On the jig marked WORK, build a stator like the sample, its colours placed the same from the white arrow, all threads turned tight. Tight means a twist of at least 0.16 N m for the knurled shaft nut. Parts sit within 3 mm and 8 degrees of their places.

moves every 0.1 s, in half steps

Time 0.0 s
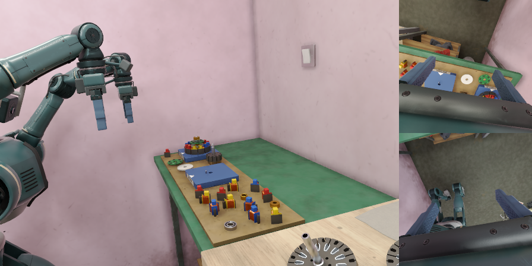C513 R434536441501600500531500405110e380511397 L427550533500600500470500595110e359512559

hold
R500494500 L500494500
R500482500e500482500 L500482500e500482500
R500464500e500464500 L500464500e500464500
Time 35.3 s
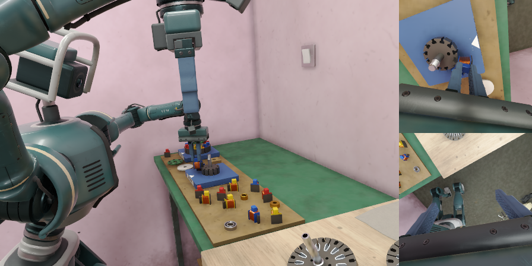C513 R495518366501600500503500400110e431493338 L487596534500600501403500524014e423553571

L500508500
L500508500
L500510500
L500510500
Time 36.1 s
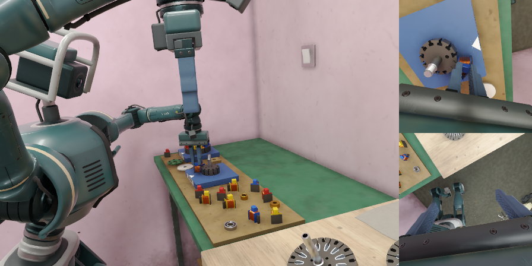C513 R495518366501600500503500400110e431493338 L487600534500600501403500524014e422553572

L500508500
hold
hold
L500502500500500500513
hold
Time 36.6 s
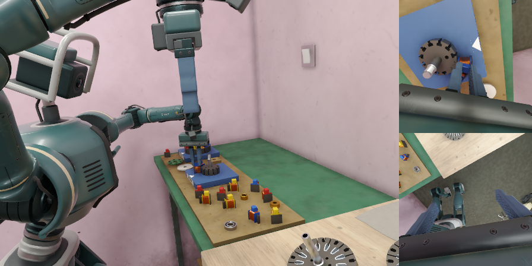C513 R495518366501600500503500400110e431493338 L487601534500600501403500524015e422554572

hold
hold
hold
hold
L500494500
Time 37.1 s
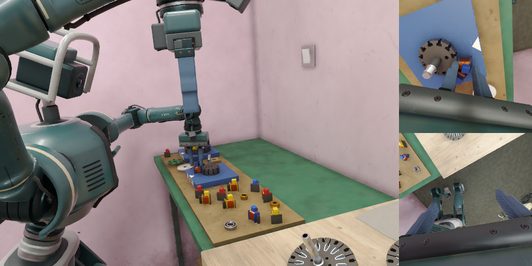C513 R495518366501600500503500400110e431493338 L487601534500600501403500524027e422554572

L500480500
L501462495500498500500
L507446484500496500500
L517448459500490500500e540482490
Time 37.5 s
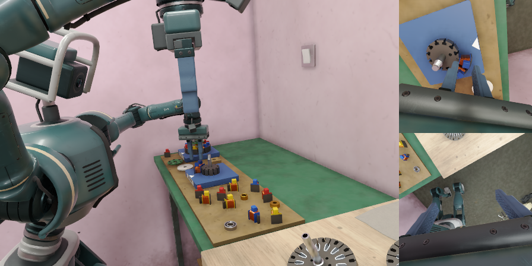C513 R495518366501600500503500400110e431493338 L488593532501600501402500522027e424552571

L531468428500482500500
L538490405498476501500
L540502396498476501500
L540508396500476500500
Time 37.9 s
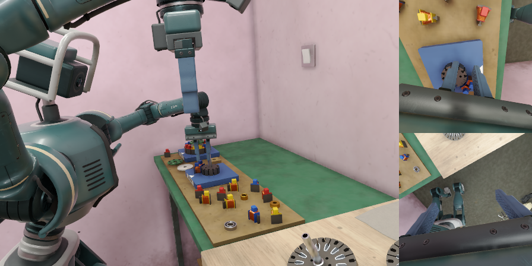C513 R495518366501600500503500400110e431493338 L495590513500600500400500506027e440550565

L540512396500474500500
L541514398499474498500e581490444
L541516398499476498500
L541518398499476498500
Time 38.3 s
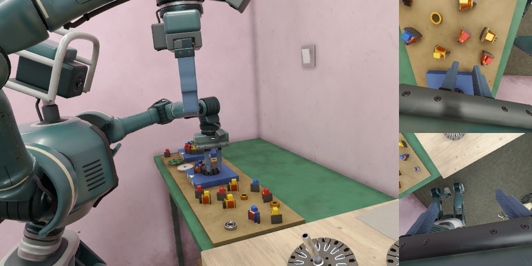C513 R495518366501600500503500400110e431493338 L503593494500600501401500490027e458548553

L540522399500476500500
L537524406500476500500
L532526418499480498500
L526526435499484498500
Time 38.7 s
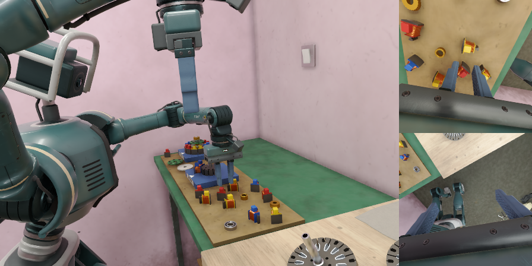C513 R495518366501600500503500400110e431493338 L511599472500600500404500472027e471550538

L518524456499488498500
L512518477499492498500
hold
L499502498
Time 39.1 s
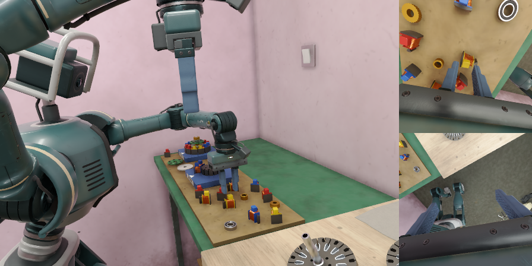C513 R495518366501600500503500400110e431493338 L513602468500600500405500468027e475551532

hold
L500500500
L501506502
L500518500
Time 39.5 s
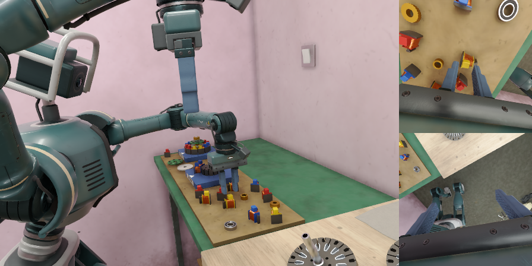C513 R495518366501600500503500400110e431493338 L513602468501600500405500468027e474551533

L500526500
L500526500
L500518500
hold
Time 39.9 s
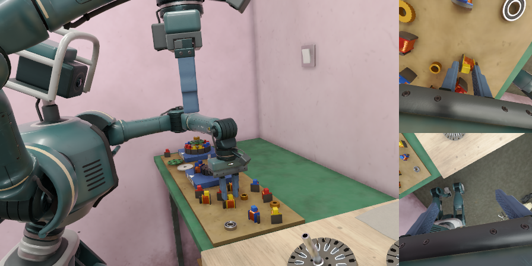C513 R495518366501600500503500400110e431493338 L513607468500600500405500468027e474554533

hold
hold
L500500500500500500473
hold
hold
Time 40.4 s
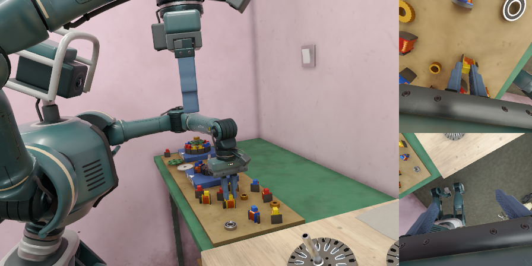C513 R495518366501600500503500400110e431493338 L513607468500600500405500468015e474554533

hold
hold
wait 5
L500492500
L500480504500496500500
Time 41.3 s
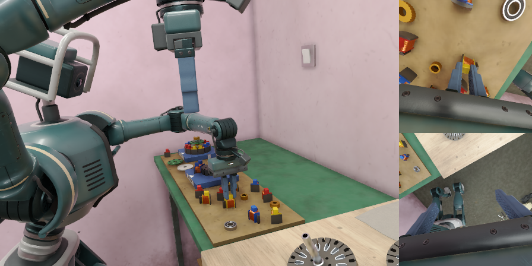C513 R495518366501600500503500400110e431493338 L513606468500600500405500467014e474554533

L499464517500490500500
L494452536500482500500
L491442559500474500500
L489436579500468500500
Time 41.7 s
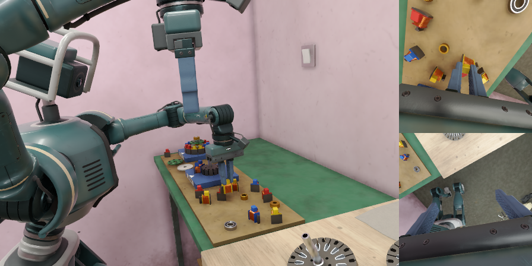C513 R495518366501600500503500400110e431493338 L511596477501600500411501454014e471550538

L488440589501466502500
L488444593501466502500e451476555
L488450596500466500500e445480556
L487454599500466500500e443484553
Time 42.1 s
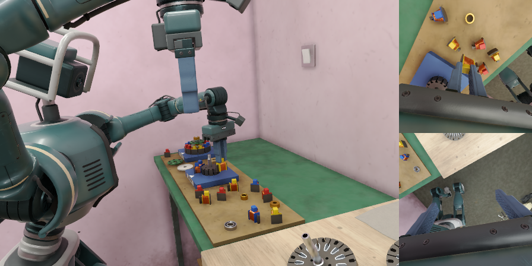C513 R495518366501600500503500400110e431493338 L509584497501600500426500433014e461545550

L486456602500466500500
L486460602500466500500
L486466604501466502500
L484472605501466502500
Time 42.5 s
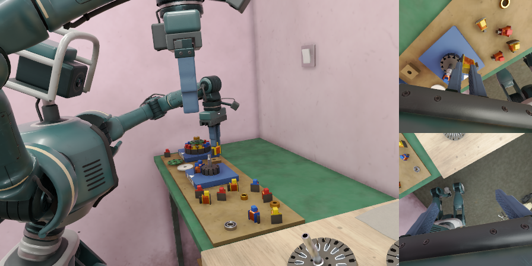C513 R495518366501600500503500400110e431493338 L506577519500600500445500417014e449544559

L485480607500466500500
L487492606500466500500
L489518598501466502500
L489552579503466501500
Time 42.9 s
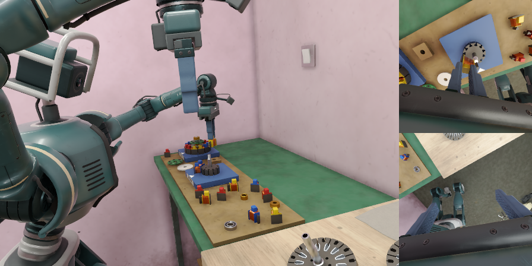C513 R495518366501600500503500400110e431493338 L504577540499600500467500406014e439546566

L493572551502474499500
L497574523
L500560504
L499544498
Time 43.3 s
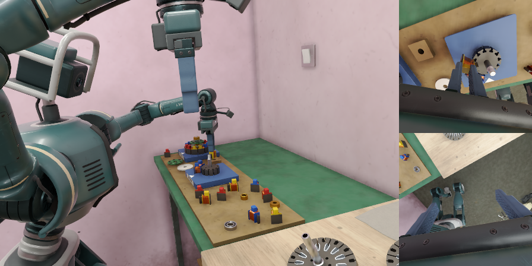C513 R495518366501600500503500400110e431493338 L503591544500600500475500403014e433550568

L499524498
L500510500
hold
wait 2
L499500498
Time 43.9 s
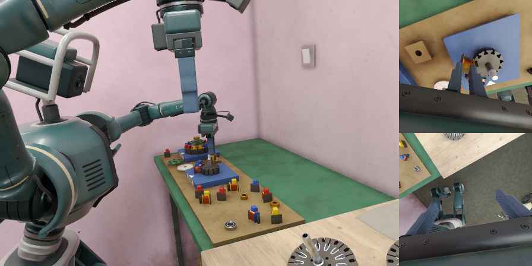C513 R495518366501600500503500400110e431493338 L503594544500600500475500403014e433551568

L499504498
L500508500
L500510500e496494500
L500510500
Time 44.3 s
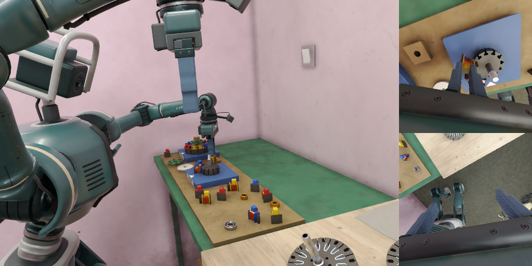C513 R495518366501600500503500400110e431493338 L503595544500600500475500403014e433551569

L500508500
L500508500
L500510500
L500510500
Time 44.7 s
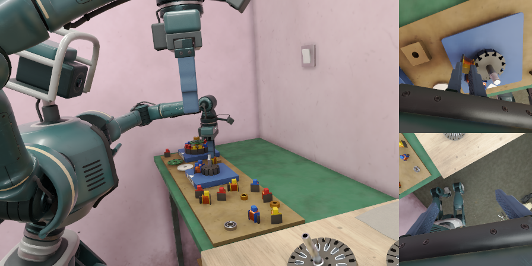C513 R495518366501600500503500400110e431493338 L503597544500600500475500403014e432551569

L500510500
L500510500
L500510500
L500510500
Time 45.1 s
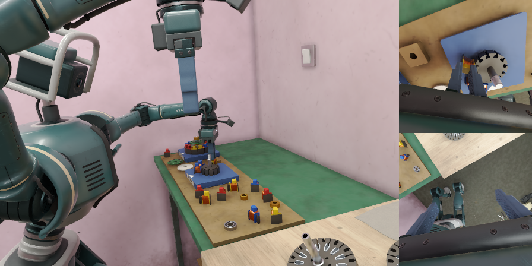C513 R495518366501600500503500400110e431493338 L503600544500600500475500403014e432551569

L500510500
L500508500
hold
hold
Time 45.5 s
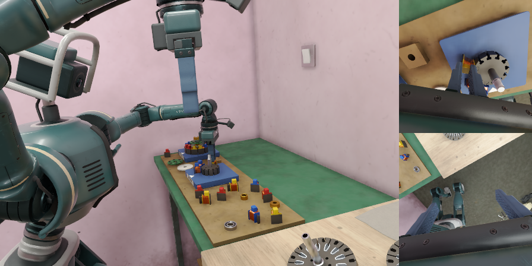C513 R495518366501600500503500400110e431493338 L503601544500600500475500403014e432552569

L500502500500498500513
hold
L500500500500500500500
hold
hold
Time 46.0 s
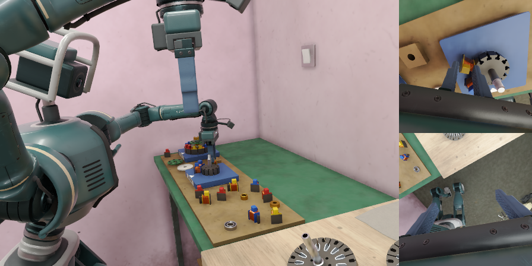C513 R495518366501600500503500400110e431493338 L503601544500600500475500403027e432552569

hold
L500498500
L500486500
L501472497
L511456484500502500500
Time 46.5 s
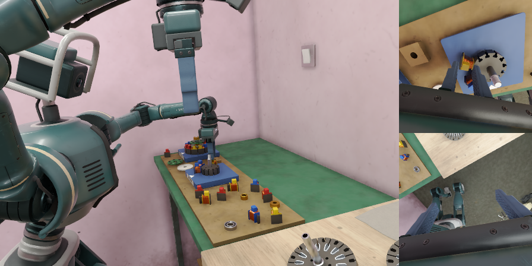C513 R495518366501600500503500400110e431493338 L503597544500600500475500403027e432551569

L524450467500504500500
L541462440500504500500
L555478420500506500500
L560494410501506502500
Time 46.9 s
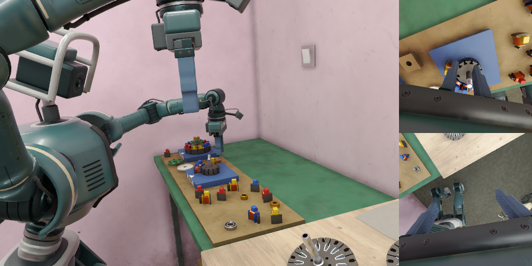C513 R495518366501600500503500400110e431493338 L512590530500600500471500404027e443549564

L563502406500506500500
L561510407500506500500
L561514407500508500500
L560522410500506500500
